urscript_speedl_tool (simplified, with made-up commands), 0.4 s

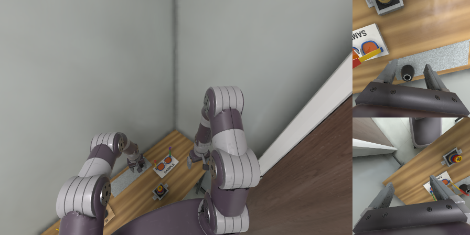R 120 713 361, 0 100 0, -95 0 -33, 94. L -245 857 401, 1 100 -1, -94 0 -33, 70. Base. Camera 947, 0 70 72, 100 0 0

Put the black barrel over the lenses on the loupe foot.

right: speedl(in_tool([0.000, 0.000, 0.000, 0.00, 0.00, 0.00]), a=5)
right: rq_move(0)
left: speedl(in_tool([-0.135, -0.009, 0.044, 0.00, 0.00, -0.39]), a=5)
left: rq_move(66)
set_base([0.000, 0.000, 0.000])
